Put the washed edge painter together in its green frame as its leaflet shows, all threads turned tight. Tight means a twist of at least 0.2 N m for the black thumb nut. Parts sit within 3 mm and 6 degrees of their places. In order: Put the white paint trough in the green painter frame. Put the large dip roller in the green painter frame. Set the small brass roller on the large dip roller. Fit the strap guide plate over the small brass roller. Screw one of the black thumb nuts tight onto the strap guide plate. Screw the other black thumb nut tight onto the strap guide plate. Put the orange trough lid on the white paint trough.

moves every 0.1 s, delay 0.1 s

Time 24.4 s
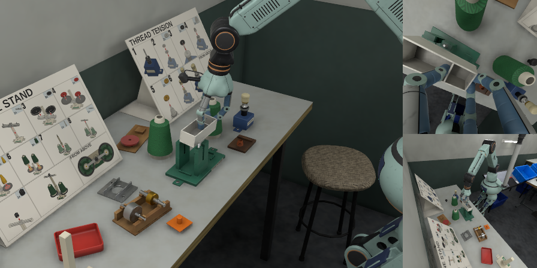C531 R512668551490599508552498586032t500451647i509508649m491507649e589558540

R500503500498500498500
R497504502497500495500
R496505503496500493500
R497504501496500494500
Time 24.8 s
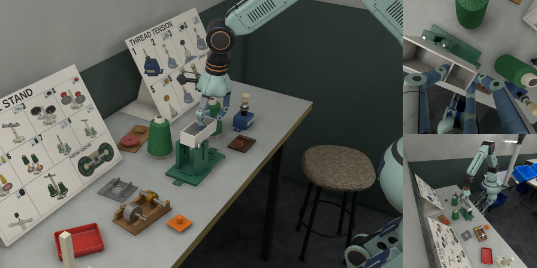C531 R511670552497600503552499585032t500451647i509507649m491507648e586562541

R499502500
hold
hold
R500494500
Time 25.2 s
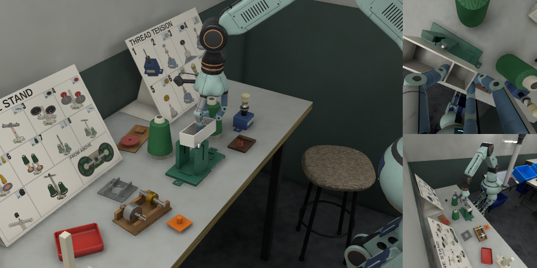C531 R511670552499600501552499586032t500451647i509507649m491507648e585563542

R500487500500500500500
R500489500
hold
hold
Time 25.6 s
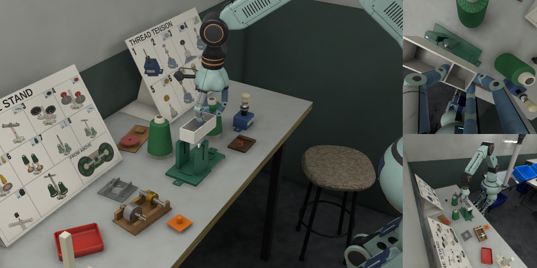C531 R511666552499600501552499586032t500451647i509507649m491507649e586561542

R501496499505500506500
R502492498509501511500
R503492498506500508500
R501497500502500503500
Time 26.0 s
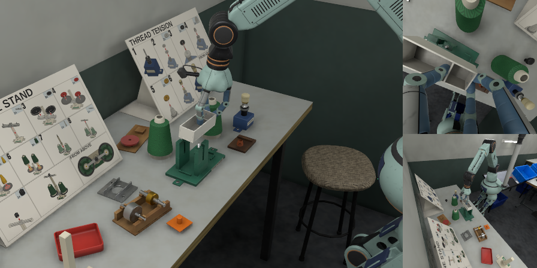C531 R512664551489599509552498585032t500451647i509507649m491507649e591556539

hold
hold
hold
R500501499
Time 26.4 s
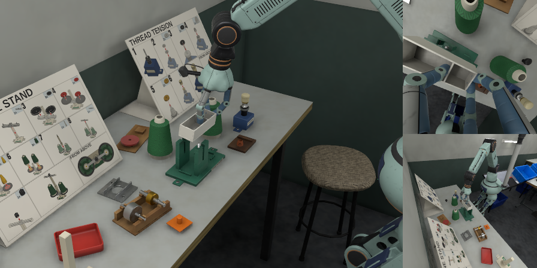C531 R512664552488599510552498585032t500451647i509507649m491507649e591556539

R500502500
R500503500
R500503500
R500503500
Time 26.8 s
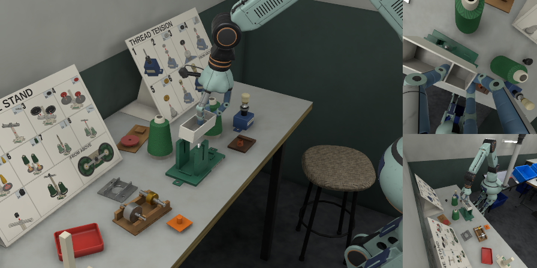C531 R511665552488599510552498585032t500451647i509507649m491507649e591556539

R500503500
R500503500
R500504500
R500504500
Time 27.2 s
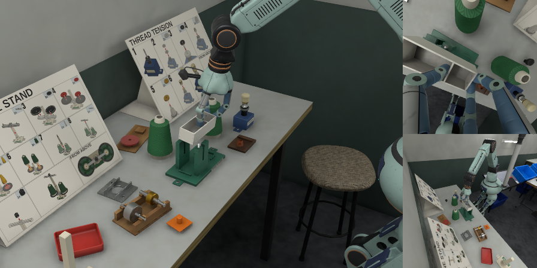C531 R511667552488599510552498585032t500451647i509507649m491507649e590557539

R500505500
R500504500
R501502500
R502501499
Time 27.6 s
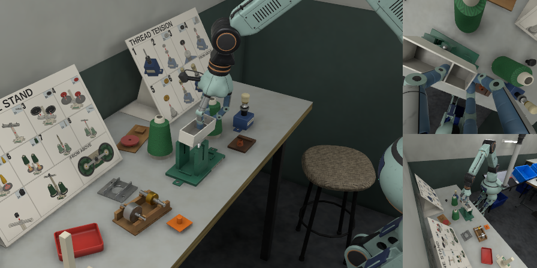C531 R512668552488599510552498585032t500451647i509507649m491507649e589557540

R502501498499500500500
R501502499499500499500
R500503501499500498500
R497504502497500495500
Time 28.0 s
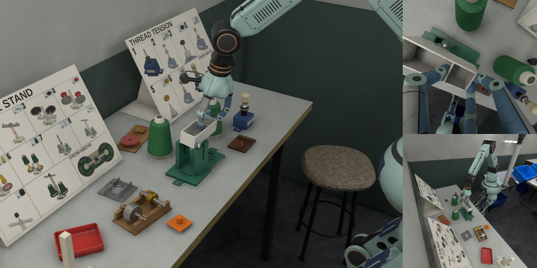C531 R512669551490599509552498585032t500451647i509507649m491507649e589558540

R496503502495499492500
R497502501496500494500
hold
R500500500
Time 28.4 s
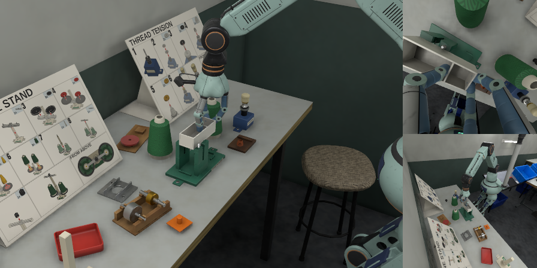C531 R511670552498600504552498585032t500451647i509507649m491507649e585562541

hold
R500501500
R500509500
R500519500
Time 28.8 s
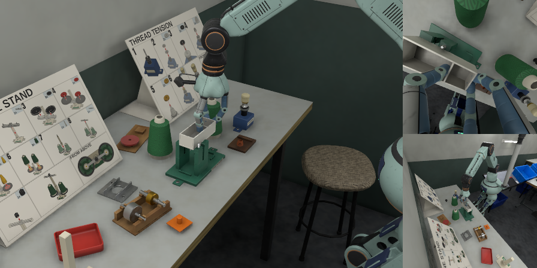C531 R511672552498600504552498585032t500451647i509507649m491507649e585563541

R500527500
R500531500
R500529500
R501525500
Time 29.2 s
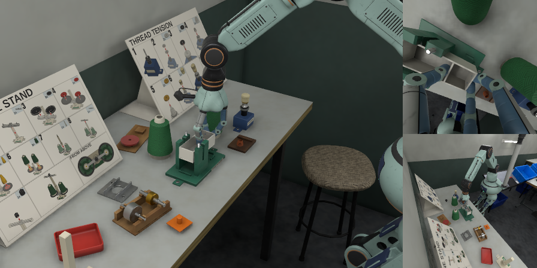C531 R511684552498600504552498585032t500451647i509507649m491507649e580569542

R501515500
R500505500
hold
R500500500
hold
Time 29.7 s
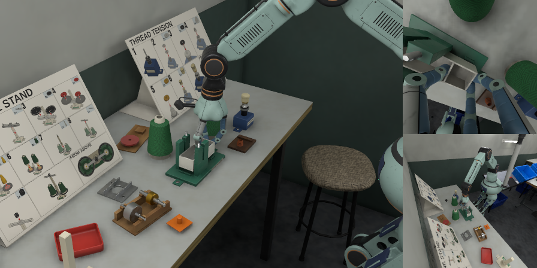C531 R511688552498600504552498585032t500451647i509507649m491507649e579571542

R500501500
R500502500
R500502500
R500503500
R500503500
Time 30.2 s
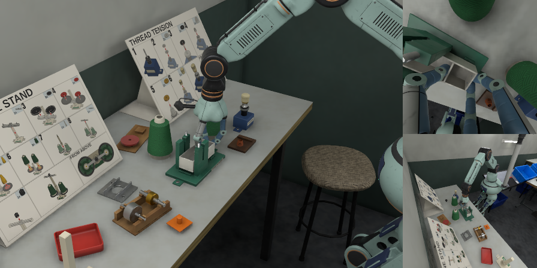C531 R511689552498600504552498585032t500451647i509507649m491507648e579572542

R500503500
R500504500
R500500500
hold
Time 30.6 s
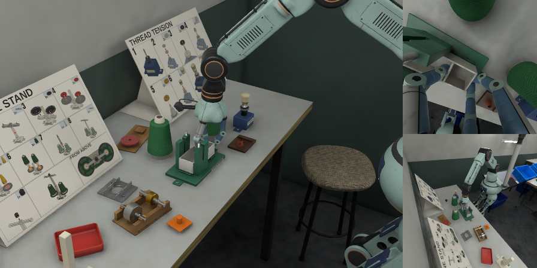C531 R511689552498600504552498585031t500451647i508507648m492507648e578572542

hold
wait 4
R500501501
R500502501499499501500
R500503501
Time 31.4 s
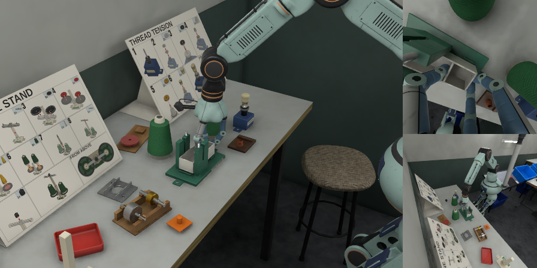C531 R511689552498600504552498585031t500451647i508507648m492507648e579572542

hold
R500504500
R500505500
hold
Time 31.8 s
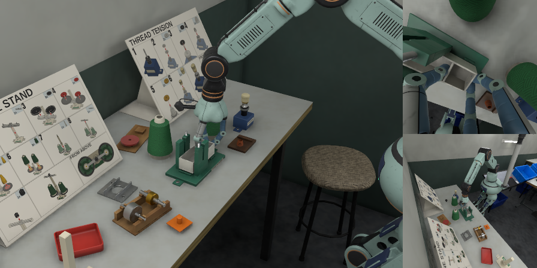C531 R511690552497600503551499586030t500451647i507507648m492507648e578572542

R500500500
hold
hold
hold
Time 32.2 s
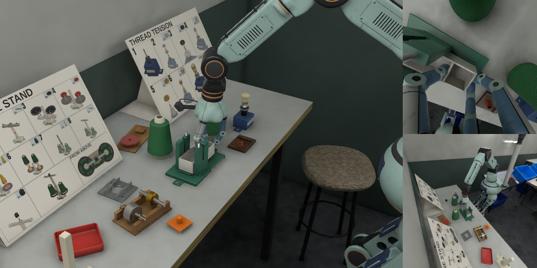C531 R511690552497600503551499586030t500450647i507507648m492507648e579572542

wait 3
R500501501499500501500
R500502502498499502500
R500503502
R500504501
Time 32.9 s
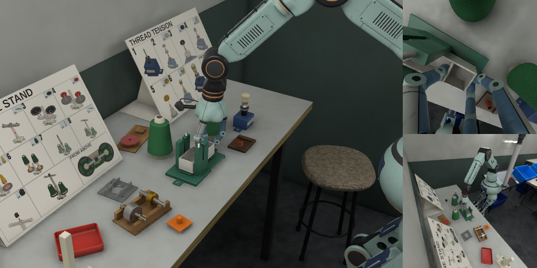C531 R511690552495600501551501586030t500450647i507506648m492506648e579571543

R500505500
R500505500
R500505500
hold
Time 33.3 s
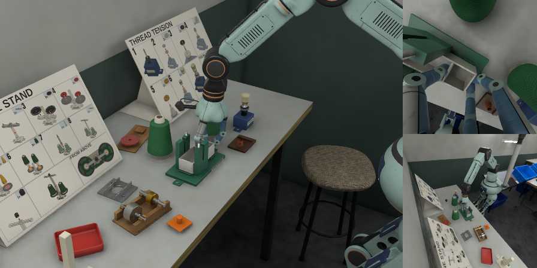C531 R511690552495600501551502586030t500450647i507506648m493506648e579572543

hold
Rt500502500i504501500m496502500
Rt500482498i505503500m495503500
hold
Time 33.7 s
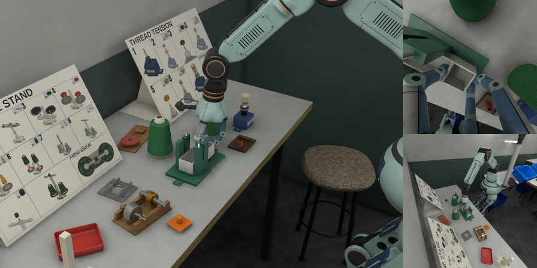C531 R511690552495600501551502586032t500448647i507507647m492507647e579572543

Rt500482498i505503500m494503501
R500500500t500494500i504501500m498500500
Rt500503501i502500500
Rt500507501i501499499
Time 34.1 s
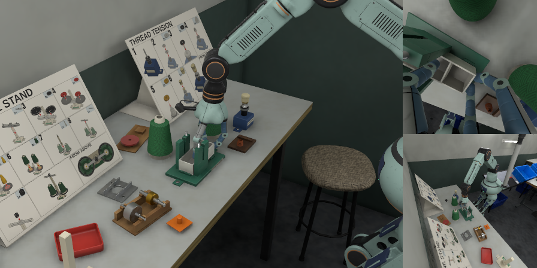C531 R511691552495600501551501586051t500430646i513509647m487509648e578572543

Rm500499499
Rt500504500
Ri500499500
hold
hold
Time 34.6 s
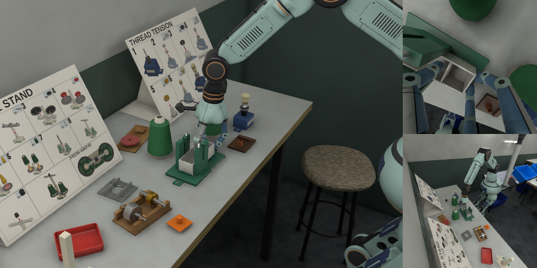C531 R511691552495600501551501586045t500438646i513508647m487508647e578572543

R500489500
R501475501500500501500
R505461505501503506500
R511452510502507511500
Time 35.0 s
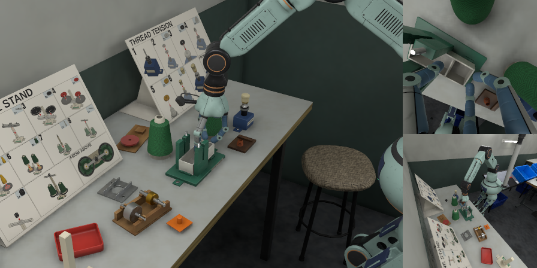C531 R512682553491600502552503585045t500438646i513508647m487508647e584565543

R520451519503510517500
R528456528504512521500
R535463533503514518500
R538470535501515512500
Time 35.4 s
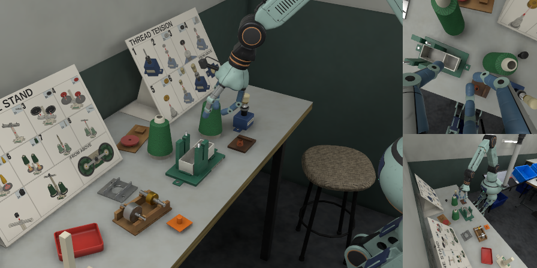C531 R522662564465593509563516576045t500438646i513508647m487508647e605545544

R540476537499516506500
R542480537497517501500
R545484535497518499500
R547487534498518499500
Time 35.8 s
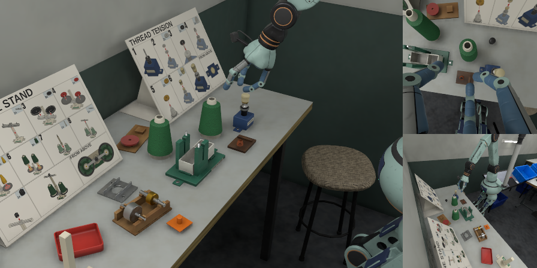C531 R540653580463592515579522557045t500438646i513508647m487508647e621537546

R550490533498517498500
R551493531497517497500
R552495529498517496500
R552497528499515495500
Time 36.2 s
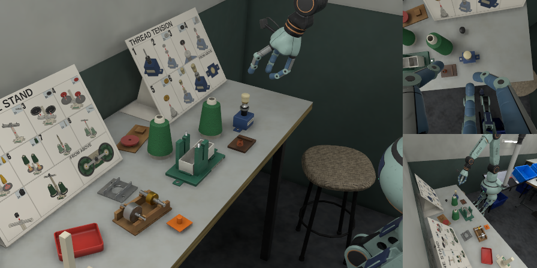C531 R562650593470593520591522534045t500438646i513508647m487508647e633533544

R551501526499513496500
R550506524500512498500
R539511519500509499500
R525514513501505500500
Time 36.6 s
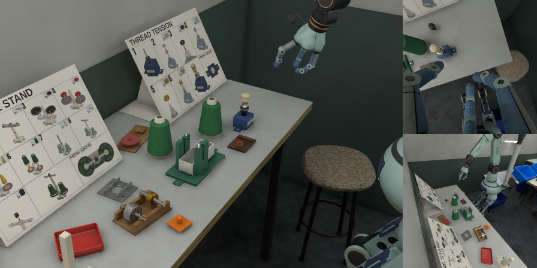C531 R582652603475594524596521518045t500438646i513508647m487508647e638531543

R512511506501502499500
R504504502500501499500
hold
hold
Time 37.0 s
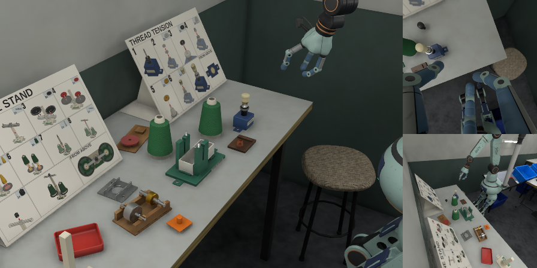C531 R585654605476594525597521516045t500438646i513508647m487508647e637532545

hold
B502501504
B505503511
B509506518
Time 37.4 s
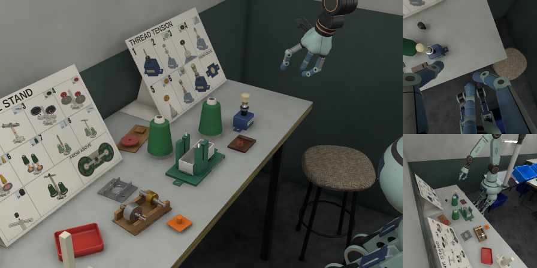C531 R583654604476594525596520517045t500438646i513508647m487508647e636532545

B513508526
B517511533
B521513540
B524515547
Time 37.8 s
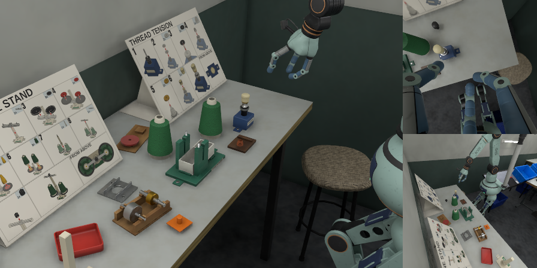C531 R569654597473594522594520526045t500438646i513508647m487508647e626532543

B526518554
B529520559
B531521564
B533522568
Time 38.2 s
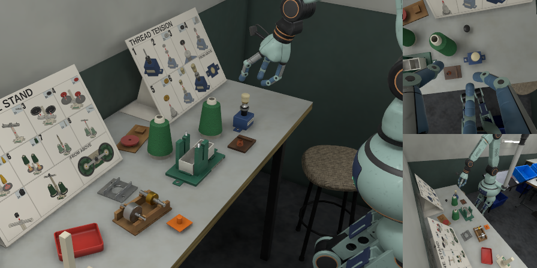C531 R543654581470594517588520543045t500438646i513508647m487508647e610532538

B535524572
B538526576
B539527579
B540528582
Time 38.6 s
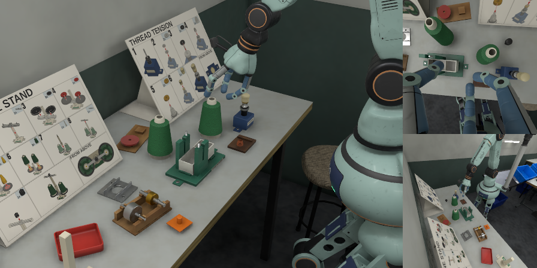C531 R515654554467594510576520562045t500438646i513508647m487508647e590532526

B540528583
B540528582
B540529583
B540528582
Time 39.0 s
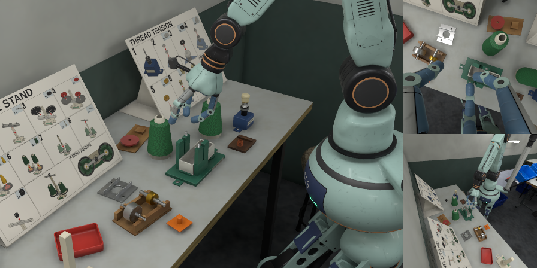C531 R493654517466594501558520579045t500438646i513508647m487508647e572532509

B539527581
B538527579
B537526576
B536525573
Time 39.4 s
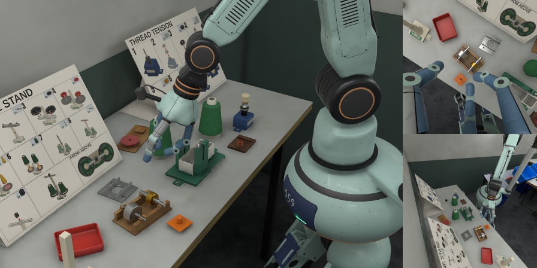C531 R480654477466594493538520590045t500438646i513508647m487508647e559532489

B534523569
B531521564
B529519559
B526517553
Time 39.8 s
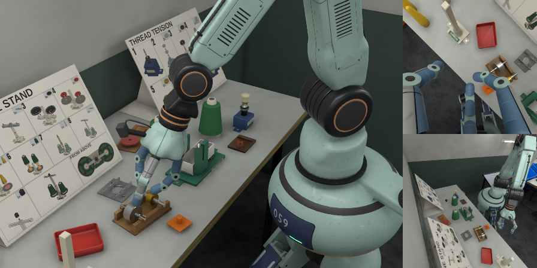C531 R478654443468594487519520596045t500438646i513508647m487508647e552532470

B523516547
B520513540
B517511534
B513508527
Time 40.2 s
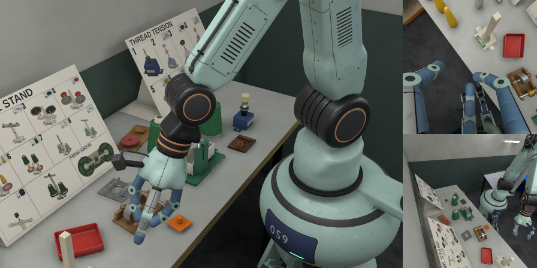C531 R480654421470594483507520598045t500438646i513508647m487508647e550532458

B510506519
B506503511
hold
hold
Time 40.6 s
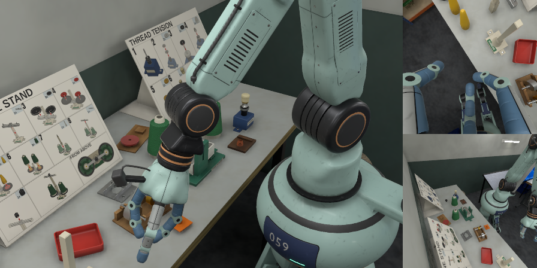C531 R481654415471594482503520598045t500438646i513508647m487508647e550532454

hold
hold
hold
R495500511500502499500
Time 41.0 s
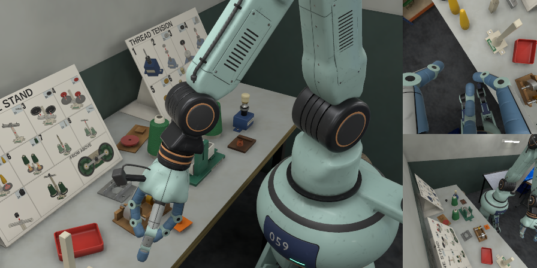C531 R481654415471594481503520598045t500438646i513508647m487508647e550532454

R489501524501504498500
R484502538501507498500
R481504549502511498500
R482506555502514501500
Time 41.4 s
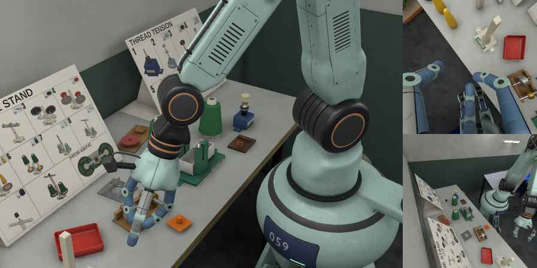C531 R474655430472595485514519597045t500438646i513508647m487508647e547532456

R484508558502516504500
R489511559502517502500
R492514560502518498500
R495518558502517491500
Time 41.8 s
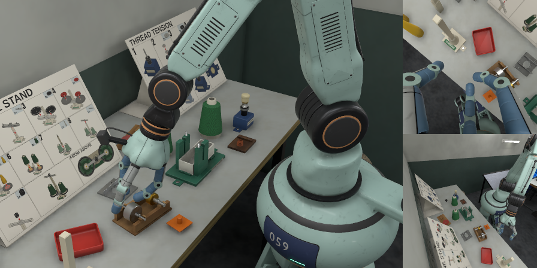C531 R468659455468595494537518591045t500438646i513508647m487508647e542533459

R498523556503516483500
R500529551504515478500
R501533544505513477500
R501532530505509483500
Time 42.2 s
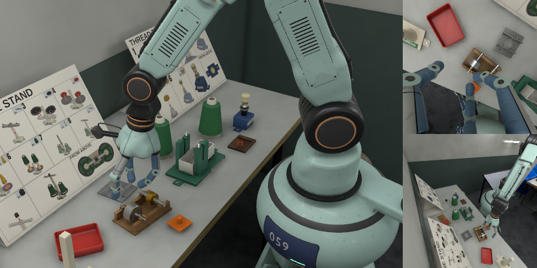C531 R468671477497600503559499581045t500438646i513508647m487508647e523541464

R501527516504505491500
R501516506502503496500
hold
hold
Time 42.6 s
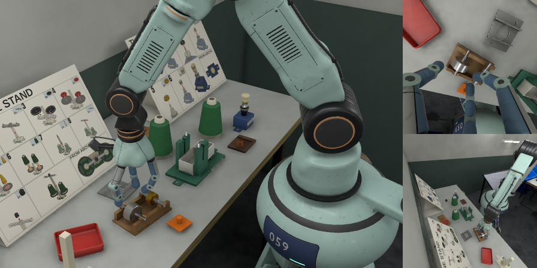C531 R468678481506600506562491578045t500438646i513508647m487508647e514547466

R500500500
R500501500
R502508500
R504517501501500501500
R503524501
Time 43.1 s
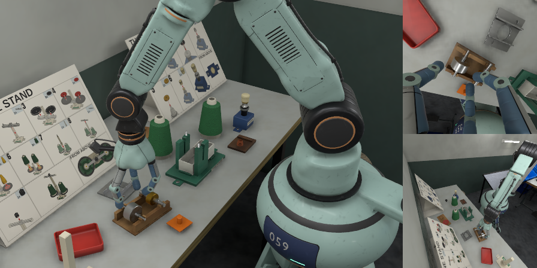C531 R469682482505600507562491578045t500438646i513508647m487508647e512548466

R501525500
R499521499
R499514499
R499507499
